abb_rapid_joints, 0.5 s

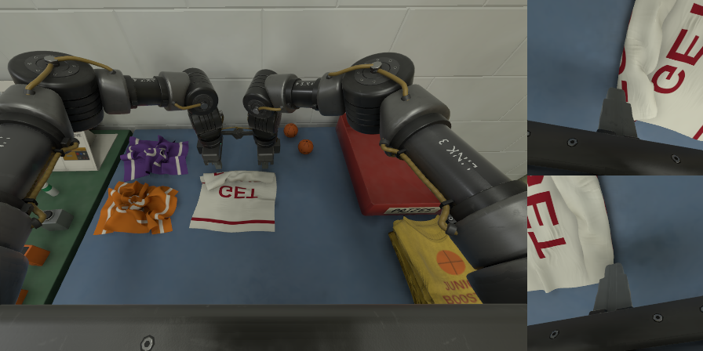R joints 90 -7 -113 62 -69 8 69, 581 -6 854, 4 0 -100, 100 3 4, 0. L joints 90 15 -111 80 -69 2 -113, 580 153 854, 4 0 -100, -100 -3 -4, 0. Torso joints 744. Base. Head 0 54. Camera 123 0 1430, 58 0 -81, 0 -100 0
T_ROB_R: MoveAbsJ [89.6,-6.5,-113.4,61.5,-68.5,8.5,68.7], vmax, fine, tool0;
T_ROB_R: g_MoveTo 0.0;
T_ROB_L: MoveAbsJ [90.2,15.3,-111.0,79.8,-68.7,1.8,-113.3], vmax, fine, tool0;
T_ROB_L: g_MoveTo 0.0;
Set_torso [744.1];
Set_base [0.0,0.0,0.0];
Set_head [-0.1,54.4];

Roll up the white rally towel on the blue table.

T_ROB_R: MoveAbsJ [89.2,-6.8,-113.8,58.4,-69.9,13.1,65.8], vmax, fine, tool0;
T_ROB_R: g_MoveTo 29.6;
T_ROB_L: MoveAbsJ [90.1,17.1,-110.9,80.0,-70.0,5.4,-115.0], vmax, fine, tool0;
T_ROB_L: g_MoveTo 40.0;
Set_base [-0.2,0.0,0.0];
